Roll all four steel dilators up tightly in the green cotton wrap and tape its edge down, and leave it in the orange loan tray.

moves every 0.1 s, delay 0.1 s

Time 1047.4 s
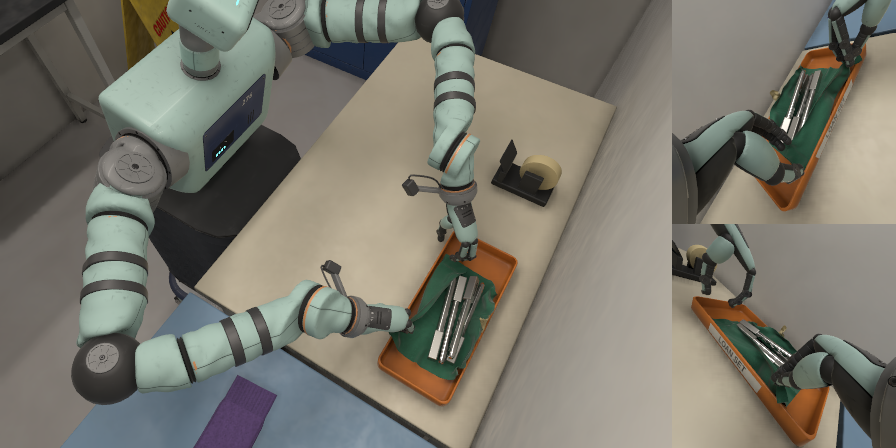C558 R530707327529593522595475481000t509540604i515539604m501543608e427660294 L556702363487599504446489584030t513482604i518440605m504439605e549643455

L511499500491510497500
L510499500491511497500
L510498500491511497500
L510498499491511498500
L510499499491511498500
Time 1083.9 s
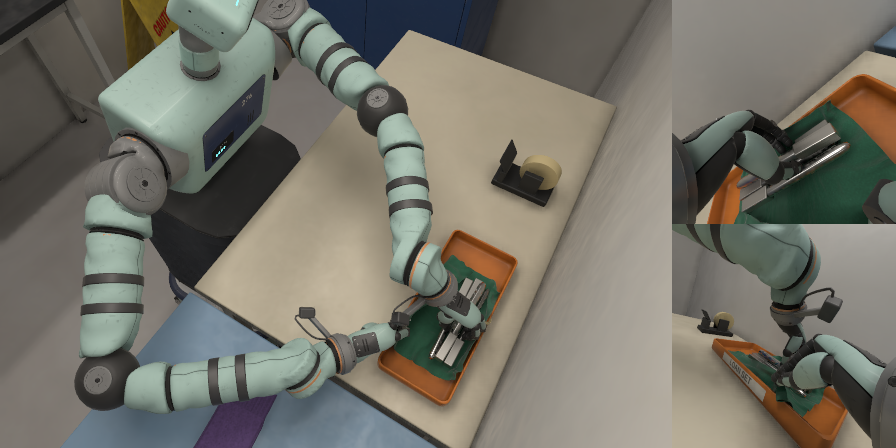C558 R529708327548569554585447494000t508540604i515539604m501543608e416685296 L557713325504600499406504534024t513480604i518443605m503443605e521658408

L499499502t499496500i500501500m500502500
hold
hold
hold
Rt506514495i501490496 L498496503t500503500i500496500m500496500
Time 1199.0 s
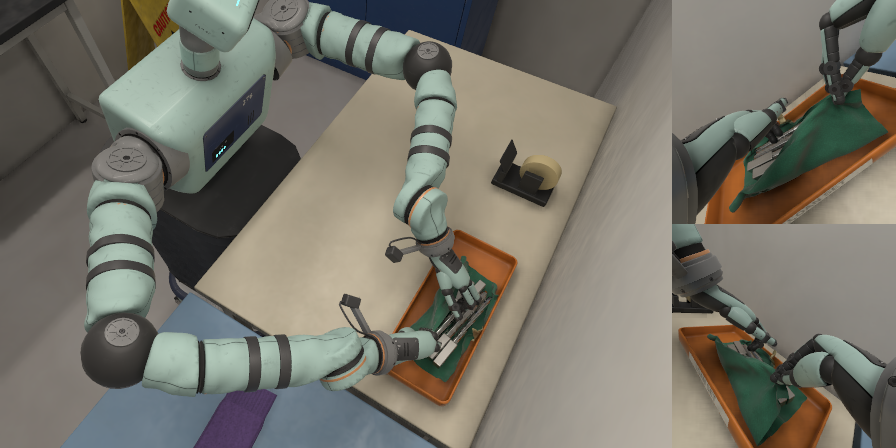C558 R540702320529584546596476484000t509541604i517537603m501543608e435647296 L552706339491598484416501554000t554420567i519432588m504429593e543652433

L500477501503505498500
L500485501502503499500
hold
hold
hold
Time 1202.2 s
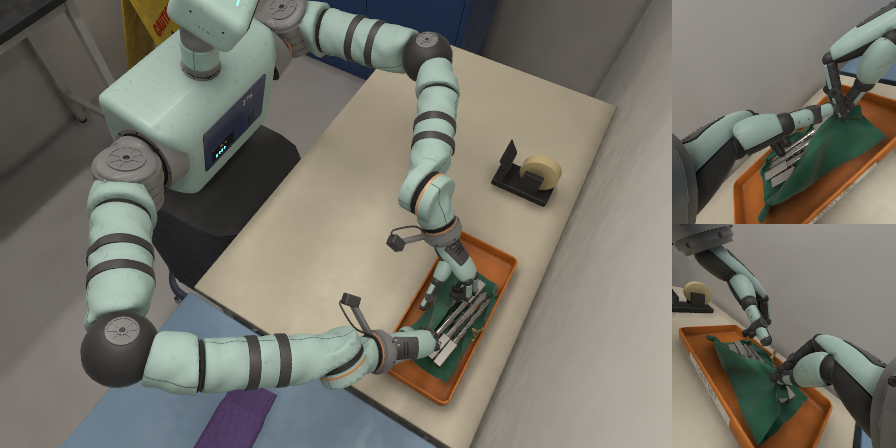C558 R540702320529584546596476484000t509541604i517537603m501543608e435647296 L552698339492599489419500559013t585476576i519450596m504452599e542649433

Lt499511501i499504500m500506498
Lt499514500i500504500m500506498
Lt499515499i500504500m500506497
Lt497514500i500504500m500506497
Lt496514501i499504500m500505497
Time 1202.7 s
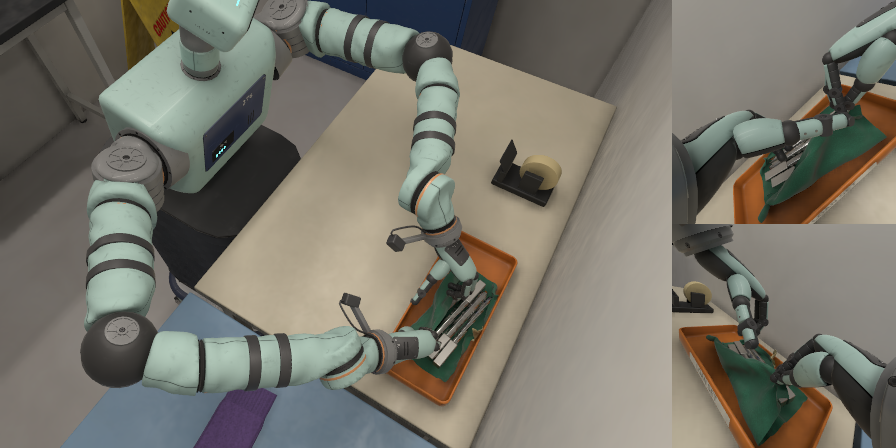C558 R540702320529584546596476484000t509541604i517537603m501543608e435647296 L552698339492599489419500559024t584496577i518456597m504461595e542649433

Lt497511500i499504500m500504498
Lt493516499i499504500
Lt493515499i500504499
Lt493512500i500505499
Lt491509503i500505498
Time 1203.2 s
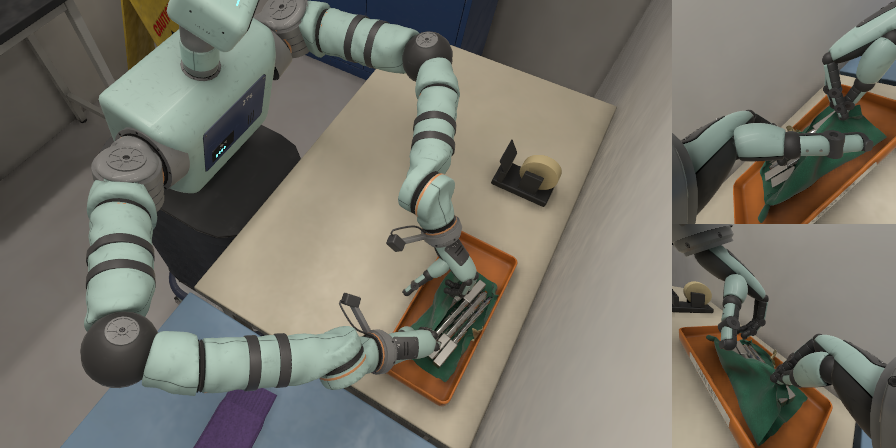C558 R540702320529584546596476484000t509541604i517537603m501543608e435647296 L552698339492599489419500559038t576514577i517461597m504466593e542649433

Lt491506504i499505498
Lt491505504i499504498
Lt492504503
Lt492503503
Lt491502504
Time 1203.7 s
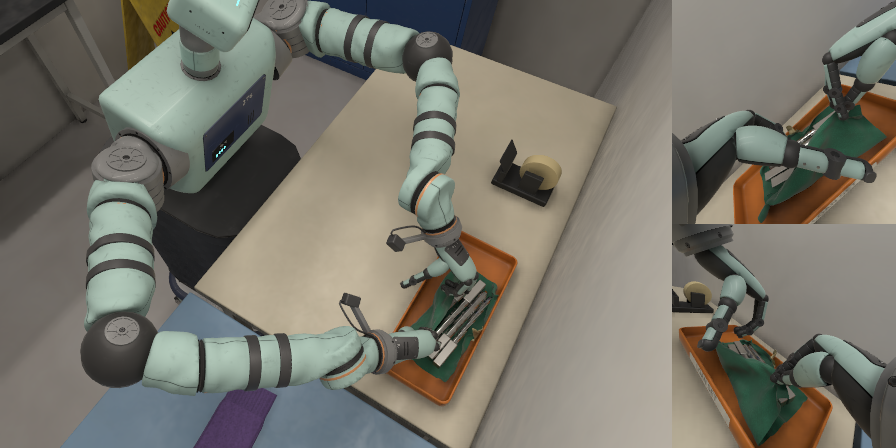C558 R540702320529584546596476484000t509541604i517537603m501543608e435647296 L552698339492599489419500559044t564524582i517468594m504466593e542649433

Lt488502506
Lt488502506
Lt487502505
L500499501t490502503
L502499498500501501500t491504501
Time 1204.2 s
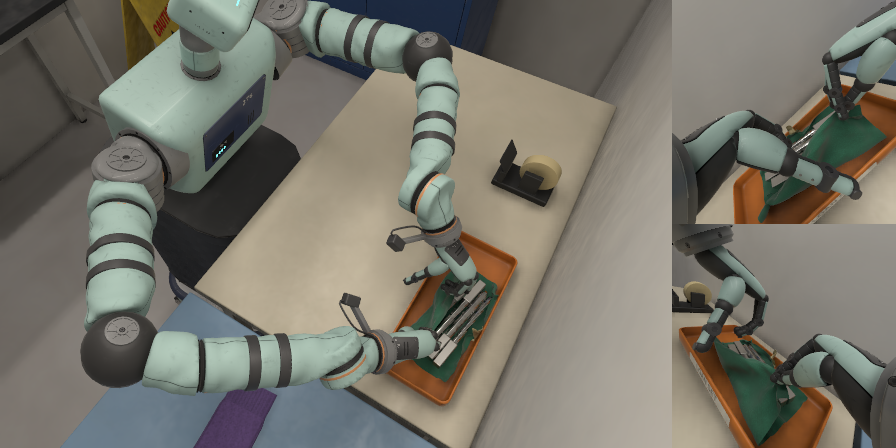C558 R540702320529584546596476484000t509541604i517537603m501543608e435647296 L552698339492599489419500559044t549524591i516468594m504466593e542649433

L503500496501502502500t490502501
L504501495502503502500
L505501495502503502500t494503499
L505501494502502502500
L505500494502502502500t498501500
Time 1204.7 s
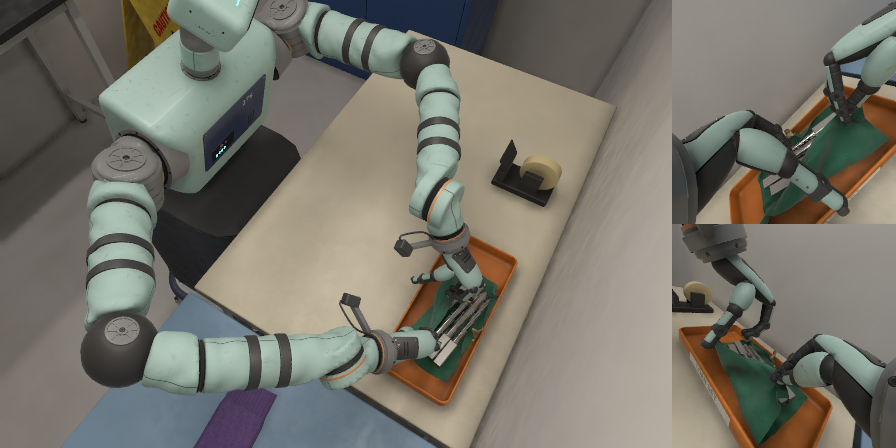C558 R540702320529584546596476484000t509541604i517537603m501543608e435647296 L554699336488599492422496562047t535527593i516468594m504466593e541651430

L504500494501503502500
L504501494501503502500t498500501
L501503494501502502500
L500504493501501501500t498500501
L498504494t495500501
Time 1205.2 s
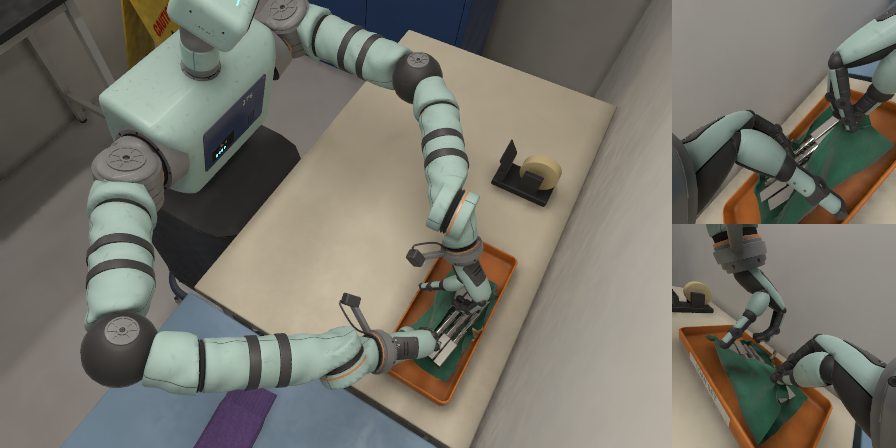C558 R540702320529584546596476484000t509541604i517537603m501543608e435647296 L556701332484599496425490565047t533527594i516468594m504466593e537654424

L496504495t493501500
L496505495t493503499
L496505495t491502499
L496505495t489500500
L496504495t490500500
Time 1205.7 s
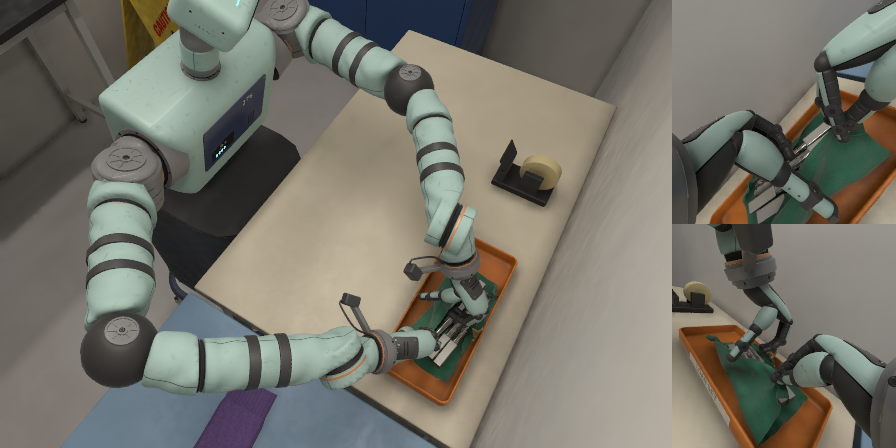C558 R540702320529584546596476484000t509541604i517537603m501543608e435647296 L555705328483599497425490566046t525526596i516468594m504466593e533656419

L498502498
hold
L499498502
hold
hold
hold
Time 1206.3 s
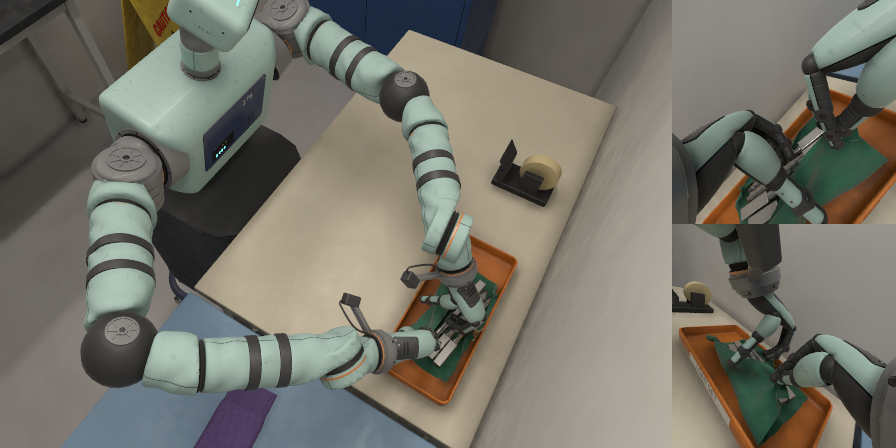C558 R540702320529584546596476484000t509541604i517537603m501543608e435647296 L554706326483599496425490566046t515526596i516468594m504466593e531657417

hold
L500499502500500501500
L500500502500499503500
L499500502500498503500
L498500502500498502500
L498500502501499502500
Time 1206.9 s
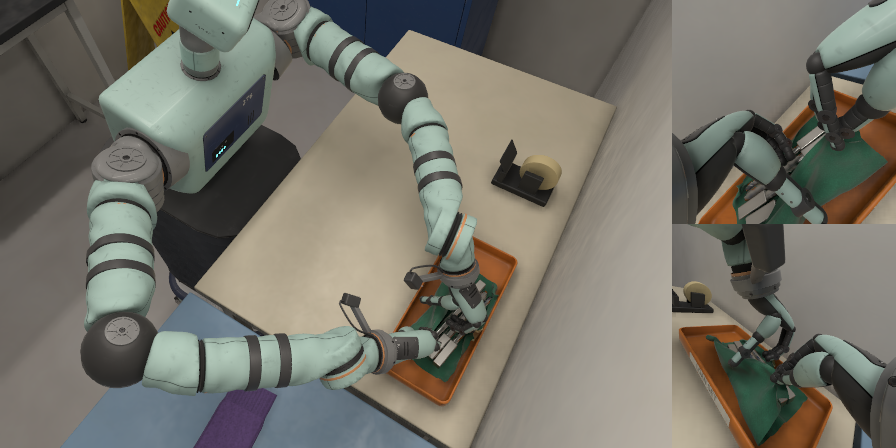C558 R540702320529584546596476484000t509541604i517537603m501543608e435647296 L554707326480598496424487564046t515526596i516468594m504466593e531658417

L499500503501499503500
L499500503500498503500
L499500502500498502500
L499500502500498502500
L499500502500499502500
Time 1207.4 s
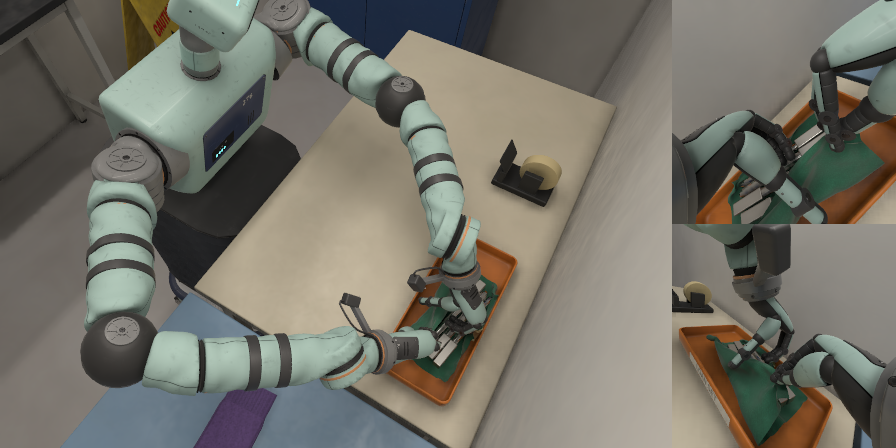C558 R540702320529584546596476484000t509541604i517537603m501543608e435647296 L554708326476597497423483562046t515526596i516468594m504466593e530659416

L499500503501499503500
L499500503501498503500
L499500502500498502500
L499500502500499502500
L499500503501499502500
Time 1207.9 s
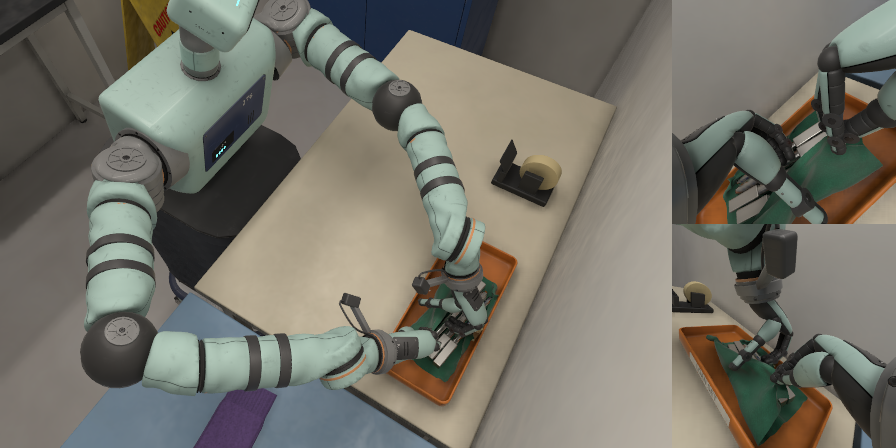C558 R540702320529584546596476484000t509541604i517537603m501543608e435647296 L554709326471596497422478559046t515526596i516468594m504466593e528660414

L498500503501498503500
L498500503500498503500
L499500503500498502500
L499502503500498502500
L498504503500499502500
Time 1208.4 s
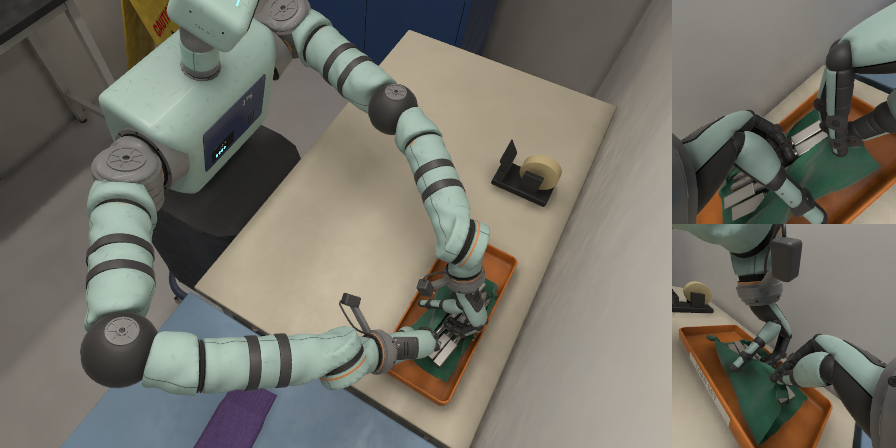C558 R540702320529584546596476484000t509541604i517537603m501543608e435647296 L554710326466594497422473556046t515526596i516468594m504466593e526661412

L497506504
L497508504
L496507505
L494505506
L493502507500500500500
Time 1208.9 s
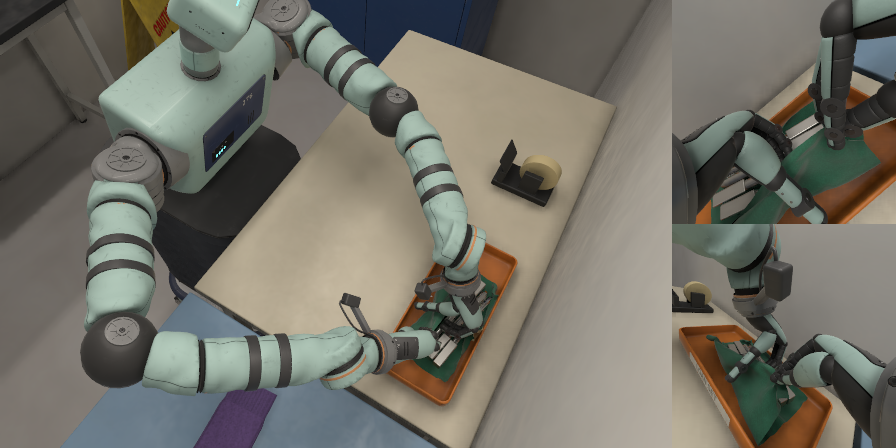C558 R540702320529584546596476484000t509541604i517537603m501543608e435647296 L552715327465594497422473556046t515526596i516468594m504466593e527663413

L493499509
L493498509e508497507
L493498509
L496498510
L499498510
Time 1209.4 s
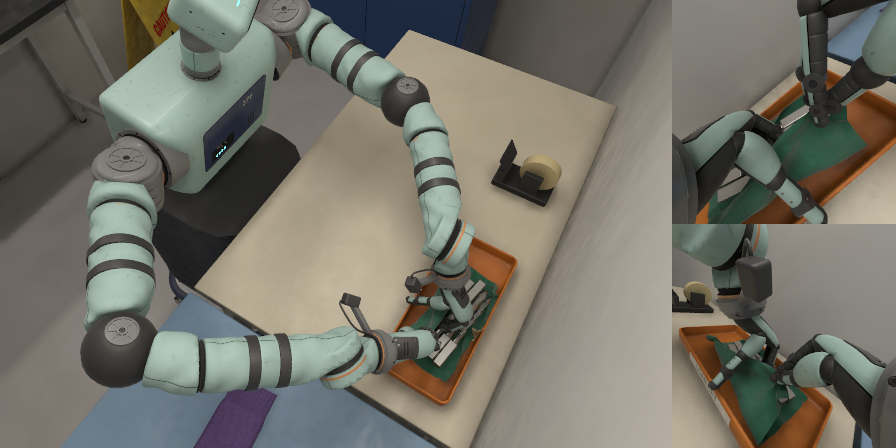C558 R540702320529584546596476484000t509541604i517537603m501543608e435647296 L549715330465594497422473556046t515526596i516468594m504466593e533662419

L501499510
L502499511
L502499510
L503498510
L503498510
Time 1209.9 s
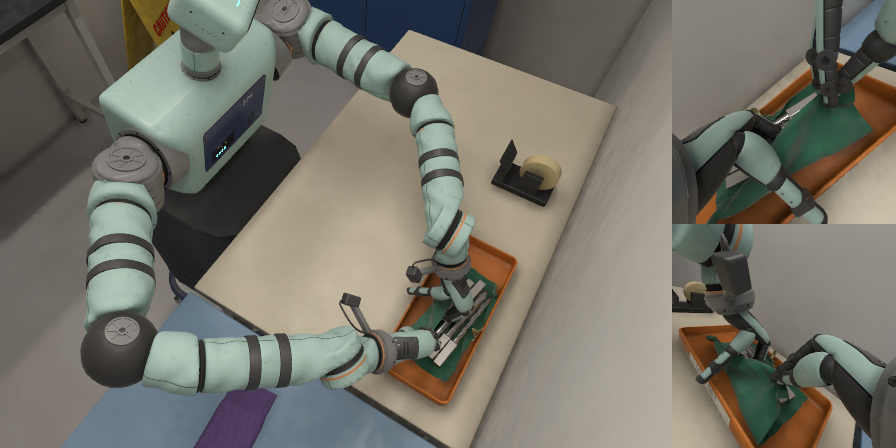C558 R540702320529584546596476484000t509541604i517537603m501543608e435647296 L550716335465594497422473556046t515526596i516468594m504466593e537661424

L503498509
L501498506
Lm500500499
L499499502
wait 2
L501498505499499501500m500500501
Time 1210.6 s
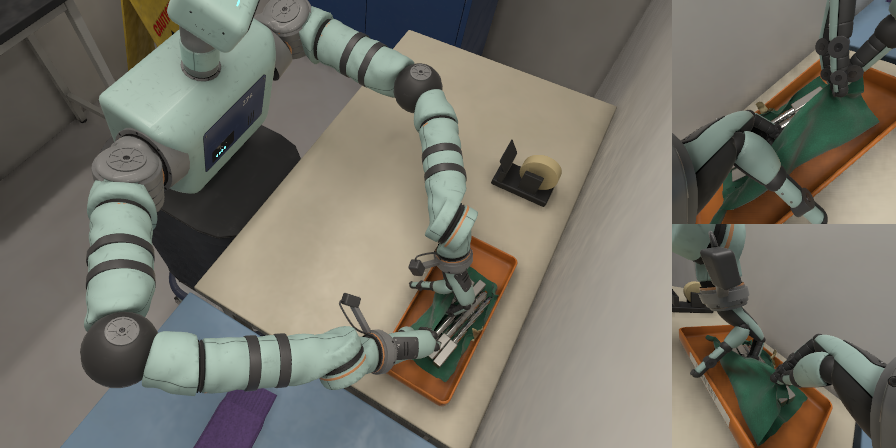C558 R540702320529584546596476484000t509541604i517537603m501543608e435647296 L551716337465594497422473556046t515526596i516468594m504467591e539661427

L503499508m500500502
L504499510499499501500
L504499510498499501500m500499502
L503499509498500502500
L503499509m500498500
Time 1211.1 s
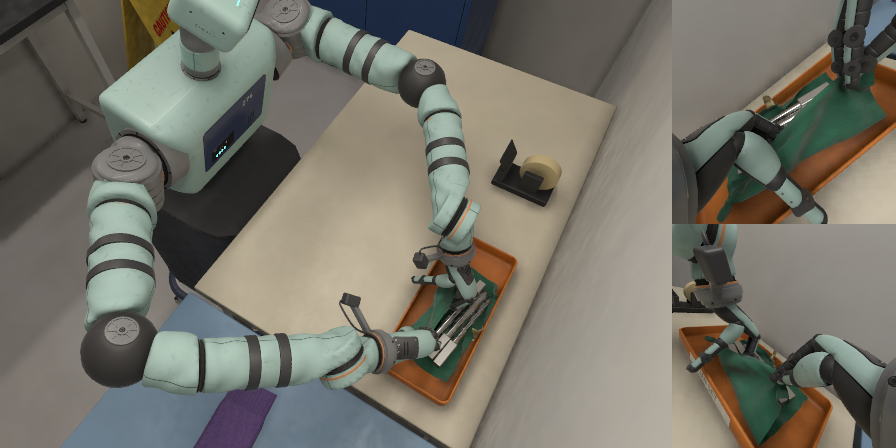C558 R540702320529584546596476484000t509541604i517537603m501543608e435647296 L553716341464593494421473555046t515526596i516468594m504467593e542662431

L504499509499499501500m500498499
L504498509m500498499
L504498508m500499499
L504498508m500501499
L504498509m500502499
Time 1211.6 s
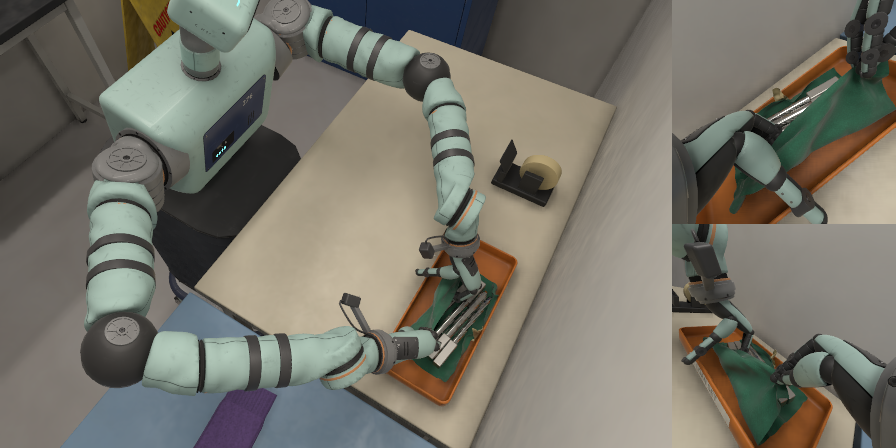C558 R540702320529584546596476484000t509541604i517537603m501543608e435647296 L555716345462592493421472555047t515526596i516468594m504465592e544662436

L504498509m500504499
L504498508m500504500
L504498507m500502500
L502498505m500500501
Lm500497502
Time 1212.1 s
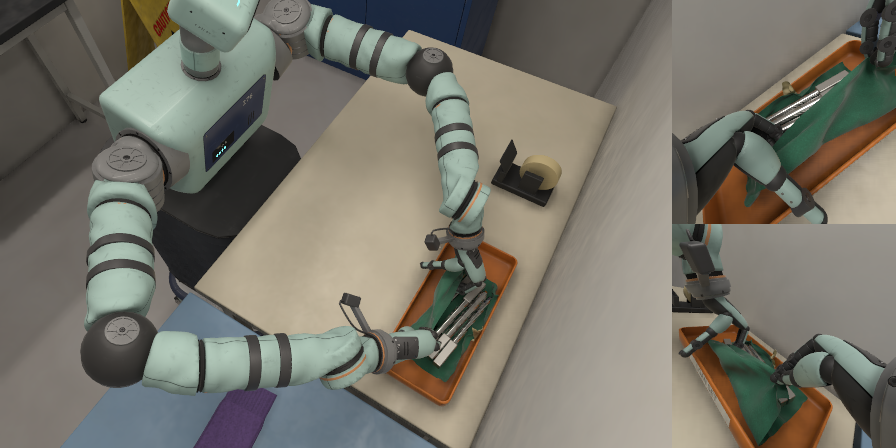C558 R540702320529584546596476484000t509541604i517537603m501543608e435647296 L557716348462592493421472555045t515526596i516468594m504469591e546662439

Lm500495502
Lm500496501
Lm500496500
hold
Lm500501499
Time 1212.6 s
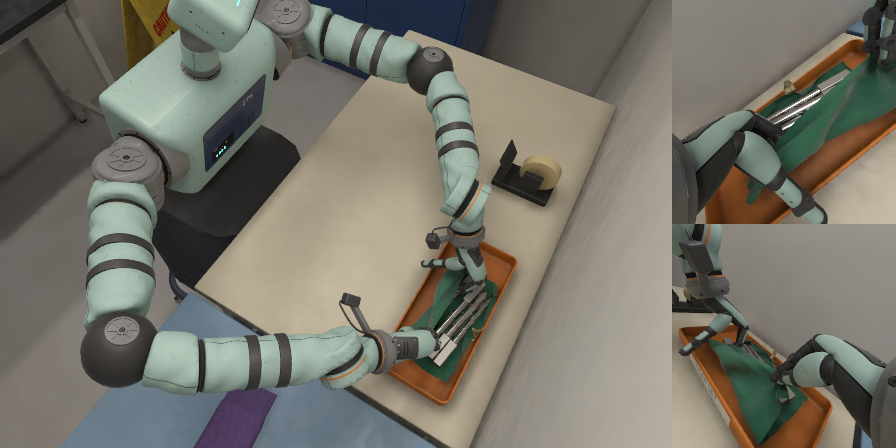C558 R540702320529584546596476484000t509541604i517537603m501543608e435647296 L558716349462592493421472555047t515526596i516468594m504464593e546662439

Lm500503500
Lm500504500
Lm500502500
hold
hold
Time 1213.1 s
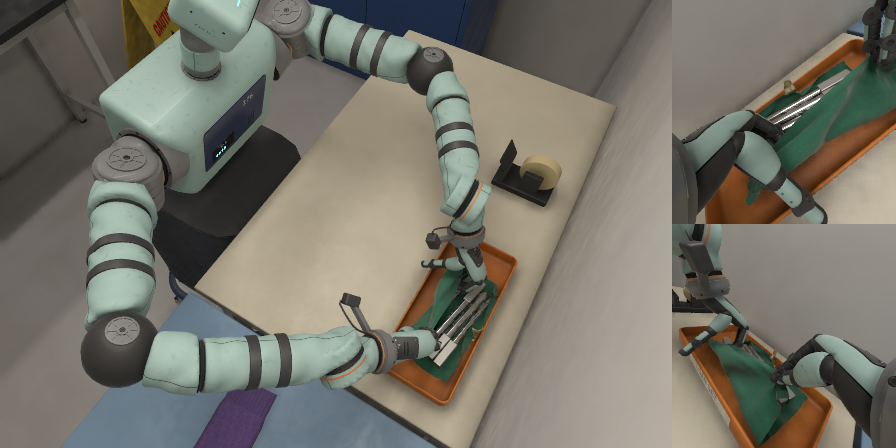C558 R540702320529584546596476484000t509541604i517537603m501543608e435647296 L557716349462592493421472555046t515526596i516468594m504467592e546662439

hold
L499497501499501499500
hold
L499497501499500499500
L499495501499500498500
L499494502499500498500
L500494502498500498500
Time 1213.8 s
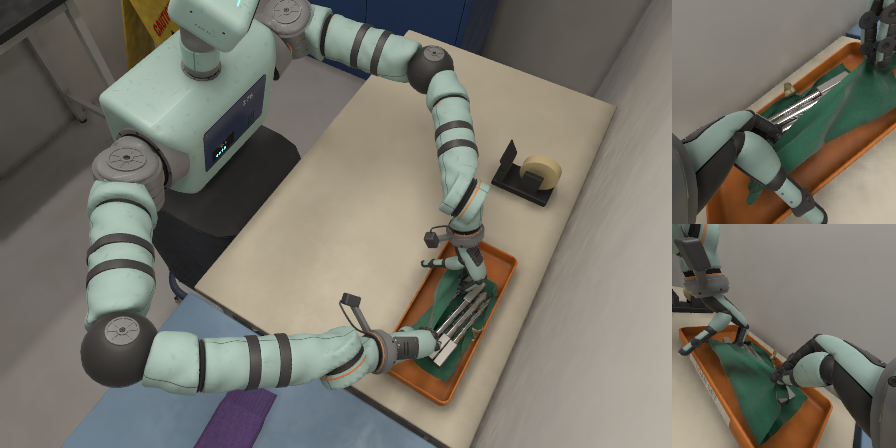C558 R540702320529584546596476484000t509541604i517537603m501543608e435647296 L558714348464593492421475556046t515526596i516468594m504467592e546661440

L500494502498500498500
hold
hold
hold
L500498504501500500500
L500497506502500500500
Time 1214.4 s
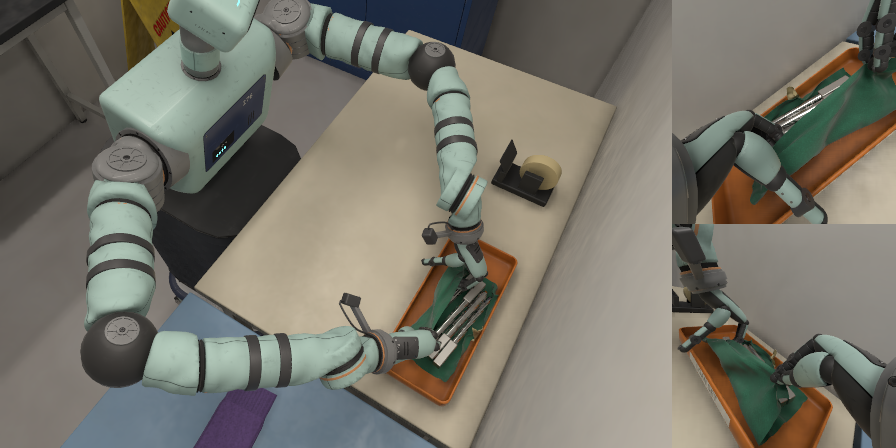C558 R540702320529584546596476484000t509541604i517537603m501543608e435647296 L558713349466594490421477557046t515526596i516468594m504467592e547661441

L500497507502500500500
L500497507502501501500
L500497506502501501500
L501497506502500500500
L501496507
